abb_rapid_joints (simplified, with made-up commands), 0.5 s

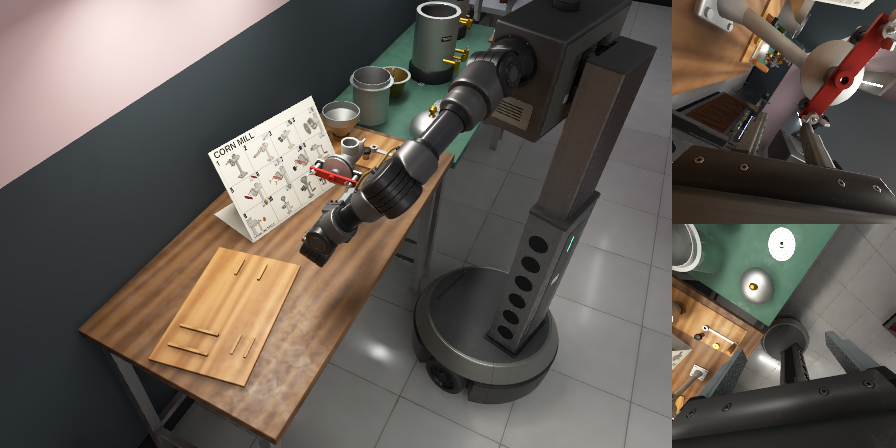R joints 138 45 -120 131 -73 28 -163, 399 -300 442, 0 0 -100, -42 -91 0, 110. L joints -21 75 -28 74 -17 88 -47, 276 487 190, 28 -96 0, 34 11 93, 46. Torso joints 855. Base. Camera -461 1299 1155, 51 -51 -69, -71 -70 -1
T_ROB_R: MoveAbsJ [137.9,44.6,-119.7,131.5,-72.7,28.4,-162.7], v10, fine, tool0;
T_ROB_R: g_MoveTo 110.0;
T_ROB_L: MoveAbsJ [-20.6,74.5,-28.3,74.4,-17.3,87.7,-47.3], v10, fine, tool0;
T_ROB_L: g_MoveTo 46.2;
Set_torso [854.9];
Set_base [0.0,0.0,0.0];

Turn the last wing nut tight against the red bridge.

T_ROB_L: MoveAbsJ [-8.2,73.7,-38.1,69.6,-22.9,89.1,-35.0], v100, fine, tool0;
T_ROB_L: g_MoveTo 45.6;
